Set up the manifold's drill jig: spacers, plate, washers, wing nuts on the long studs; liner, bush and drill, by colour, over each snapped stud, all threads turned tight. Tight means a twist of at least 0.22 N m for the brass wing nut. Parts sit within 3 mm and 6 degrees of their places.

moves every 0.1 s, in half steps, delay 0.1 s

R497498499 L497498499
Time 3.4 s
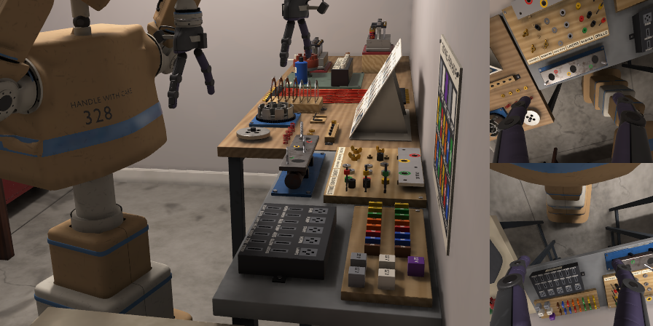C517 R468570592500600500549500587126t500426646i500574647e408494564 L530561660500600500450500413126t500575646i500426647e472494653

hold
hold
hold
L494496499
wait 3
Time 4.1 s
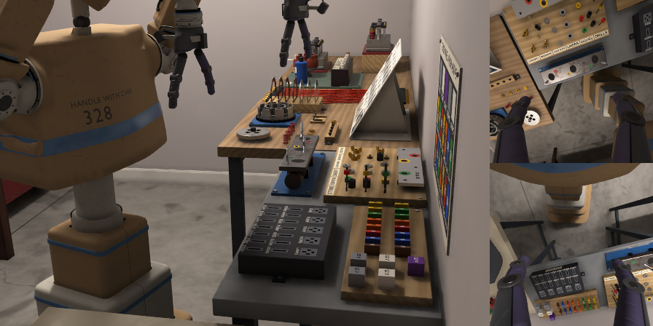C517 R468570592500600500549500587126t500426646i500574647e408494564 L530561661500600500450500413126t500575646i500426647e472494653

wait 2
B502501502
B508502507
B517504515
B525506522
B532508528
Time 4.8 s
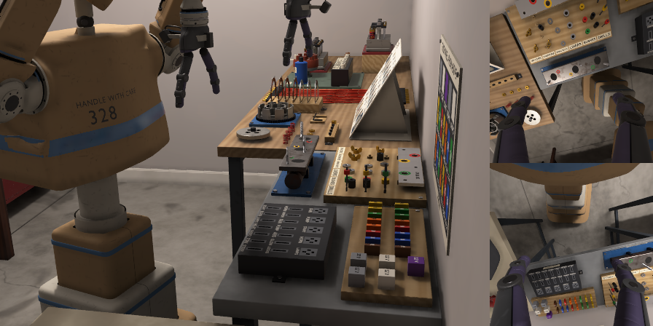C517 R473570593500600500547500588126t500426646i500574647e413495564 L532561663500600500453500412126t500575646i500426647e475494654

B537510533
B542511538
B544512540
B544512539
B543512538
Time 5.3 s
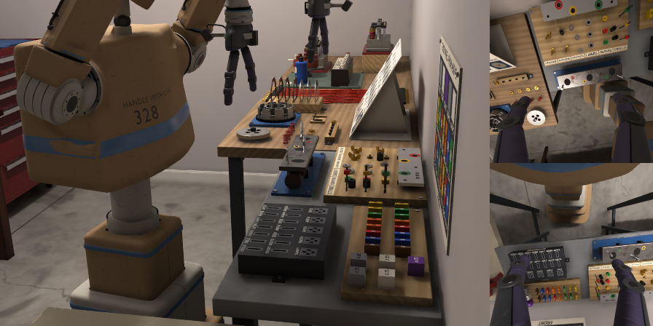C517 R497570598500600500535500594126t500426646i500574647e439495561 L547562675500600500465500406126t500575646i500426647e490494658

B540511536
B536509533
R493496497 B531508528
B525506522
B516504514
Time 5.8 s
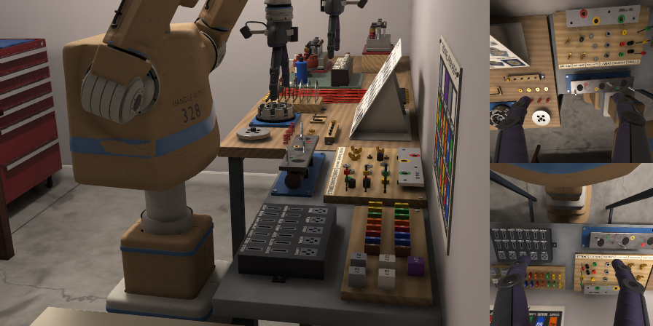C517 R518570605500600500524500597126t500426646i500574647e466494561 L558561687500600500476500403126t500575646i500426647e503493664

B507502507
hold
hold
L499498498
hold
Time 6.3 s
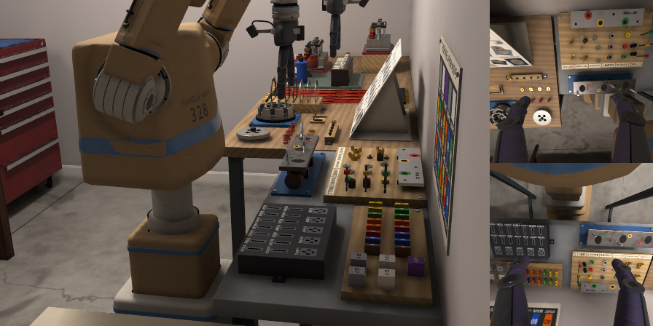C517 R520569606500600500522500598126t500426646i500574647e471494562 L559561689500600500478500402126t500575646i500426647e506493665

hold
hold
hold
R496494498 L496494498
R496482498e508490502 L496482498e518498498
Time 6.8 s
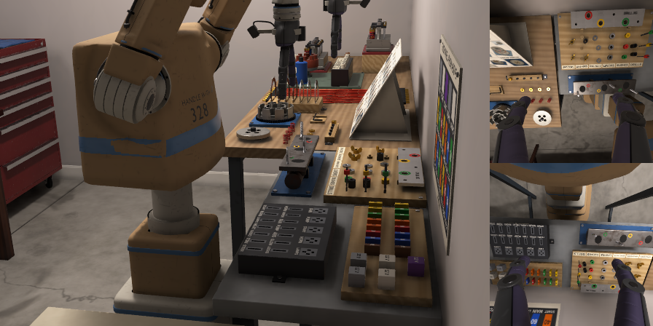C517 R520570606500600500522500598126t500426646i500574647e472494562 L559561690500600500478500402126t500575646i500426647e506494666

R499466498e508474502 L497466499e528488495
R499454498e504460502 L498452497e522472500
R496452498e501458504 L498450497e508462509
R494454499e502460503 L496452498e504460509
R496464498e505462504 L496464498e507464500
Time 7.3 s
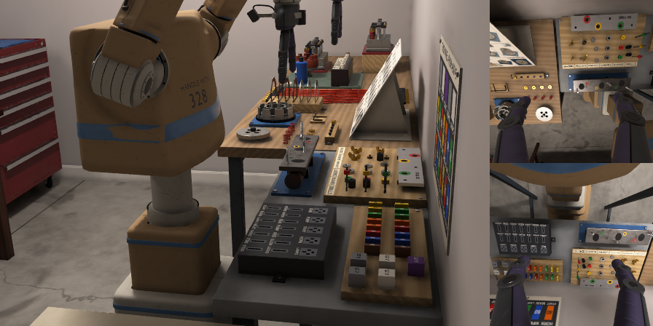C517 R520560606500600500522500598126t500426646i500574647e472487562 L560552689500600500478500402126t500575646i500426647e509488665

Re507478503 L497482499e508480497
hold
hold
R497494499
hold
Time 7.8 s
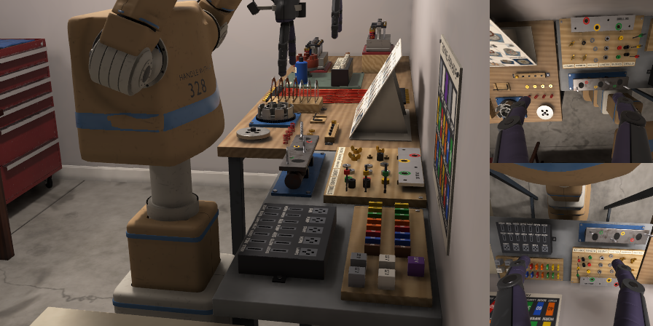C517 R521557606500600500522500598126t500426646i500574647e472482562 L560549690500600500478500402126t500575646i500426647e510483664

R496496498 L496498498t500496500i500505500
R495498489 L502510492500498500500t500488500i500512500
R492498478 L510526486500494500500t500488500i500512500e507506493
R489498459e502490467 L516538481500492500500t500490500i500511500e506506488
R485496443e503488452 L518546480500490500500t500493500i500511500e513512486
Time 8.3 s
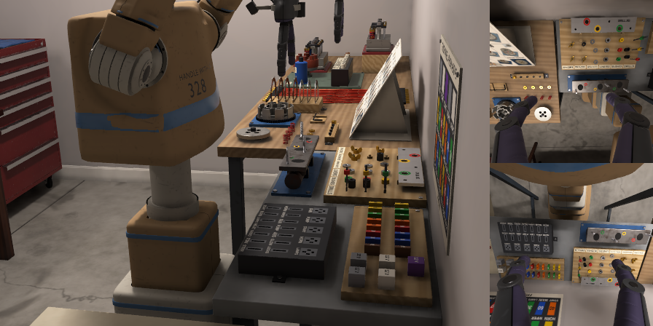C517 R520557603500600500522500598126t500426646i500574647e472481560 L561553688500600499481499402108t500562646i500438647e511484663

R481496423e502488436 L520554476502490499500t500495500i500511500e522522480
R478498411e498488423 L523560474502488499500t500495500i500511500
R476498402e498492416 L528564473501488497500t500494500i500511498
R476498398e501498410 L528566473501486497500t500493500i500511493
R474498399e496504410 L528568473500486500500t500492499i500512487e540544480
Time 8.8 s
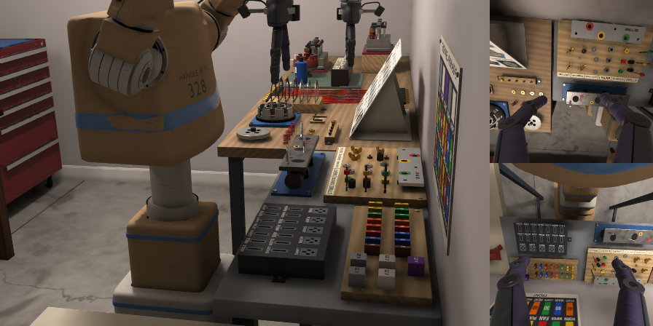C517 R515557582500600501522499598126t500426646i500574647e471477541 L568569682500600500491500400081t500553646i500455646e516489658

R475498403e494508417 L527568472500486500500t500492498i500512486e539546483
R478498415e491510431 L528570473501488497500t500492495i500511491e534544486
R480498429e495512443 L528568473501488497500t500492492i500511496
R486498449e496510462 L526570475501486497500t500490489
R490498468e496504481 L526570475499486498500t500489489
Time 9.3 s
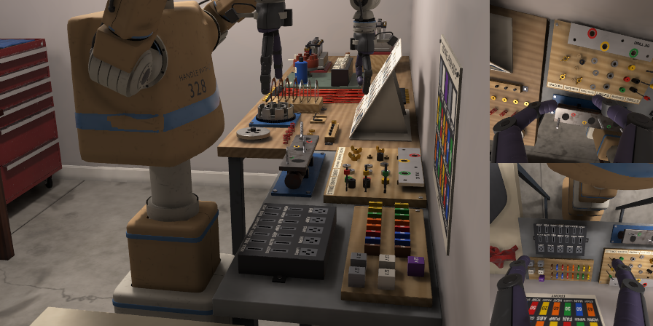C517 R510557560500600501522499598126t500426646i500574647e468479519 L576588675499600500503500400048t500539639i500474631e525500654

R494496485 L524570479500488500500t500491493
L525572480502488499500t500493497
L521572481501490497500t500495499e529560492
L520574479499490498500t500495500e529568492
L516572484499490498500t500497500e525564497
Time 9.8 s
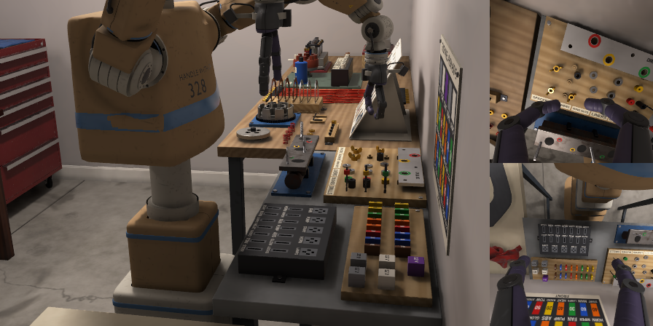C517 R509557557500600500522500598126t500426646i500574647e467480516 L583608669499600500514500401032t500526630i500477631e533513653

L512566489499492498500e520562498
L507560493501494497500
L504554492501496497500
L502542496499496498500
L501534497e509536506
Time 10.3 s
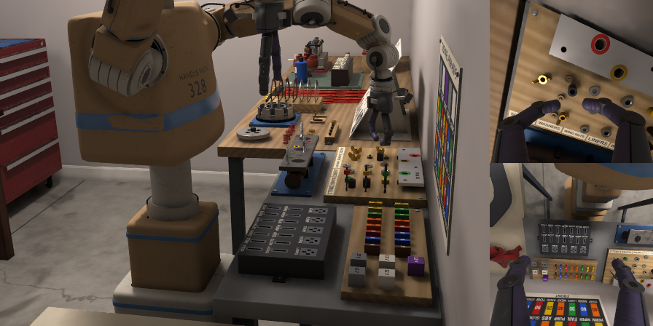C517 R509556557500600500522500598126t500426646i500574647e467480516 L586624666500600500520500402030t500524631i500477631e538528652

L499520498500498500500e506528501
L497506499
hold
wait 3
R496498501 L496496501
L494494499
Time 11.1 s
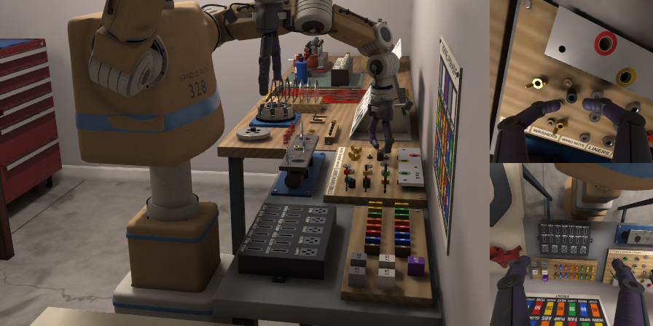C517 R509556557500600500522500598126t500426646i500574647e467480516 L586629666500600500522500402030t500524631i500477631e539533652

R496496501
hold
hold
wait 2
Le502494506
hold
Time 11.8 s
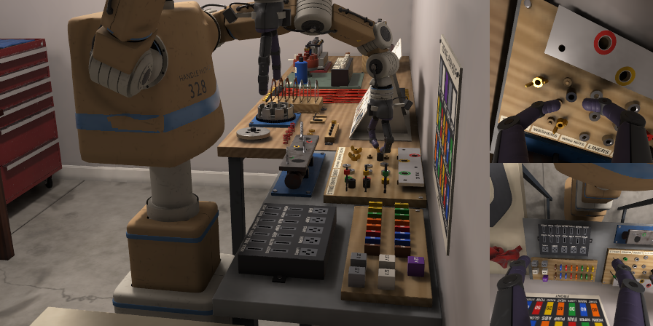C517 R509556557500600500522500598126t500426646i500574647e467480516 L586628666500600500522500402030t500524631i500477631e538532652

L498504501t500496500i500505500e504494512
L499518503
L502524503i500505500
L499524503t500497500i500505500
R497498499 L498514501i500505500
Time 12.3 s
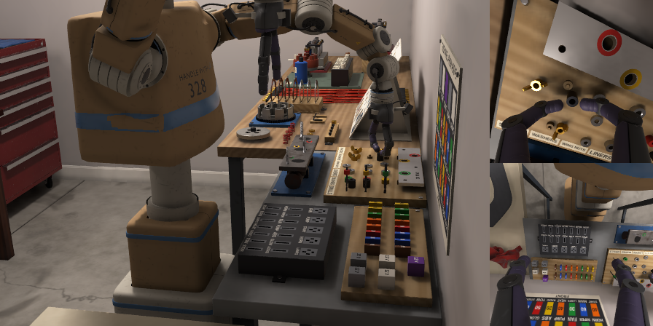C517 R509556557500600500522500598126t500426646i500574647e467480516 L587632667500600500522500402022t500520631i500482631e539533654

Lt500497500i500505500
Lt500496500i500505500
Lt500499500i500501500
Lt500498498i500505497
Lt500496496i500509494
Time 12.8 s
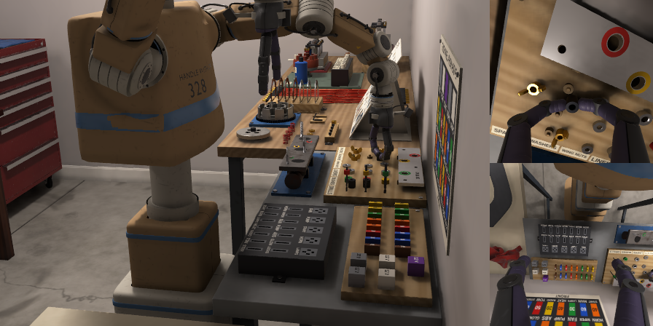C517 R509556557500600500522500598126t500426646i500574647e467480516 L587634667500600500522500402014t500517631i500486632e540534655

L497494499t500493495i500512492
L497488499i500511494
L485478503t500493497i500512495
L463466513
L439454525
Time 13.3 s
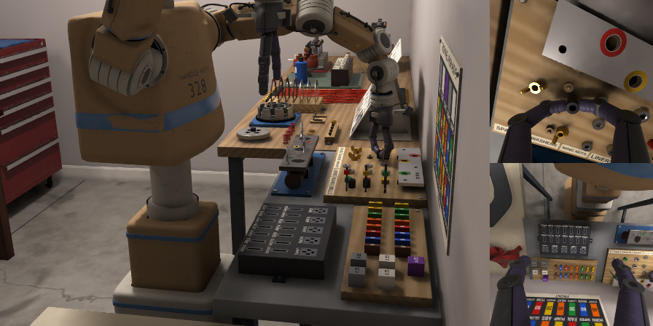C517 R509556557500600500522500598126t500426646i500574647e467480516 L586632667500600500522500402012t500516629i500488630e539533653

L418446532
L402444538500500500500e468444464
L397444542e468432486
L394446544e466416507
L391448543e465416517
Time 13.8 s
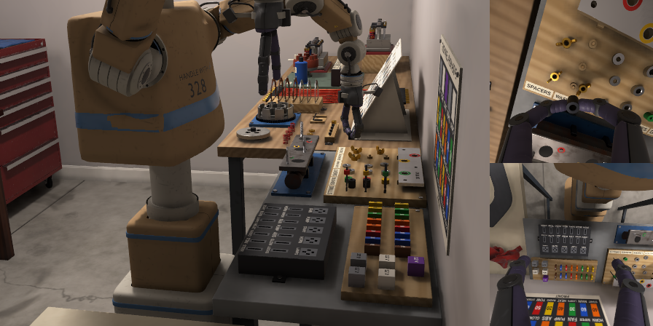C517 R509556557500600500522500598126t500426646i500574647e467480516 L566619676502600500522500402012t500516630i500488631e531518645

L396450543e465424524
L399450540e465432527
L412458534e469448522
L435468525
L458478517
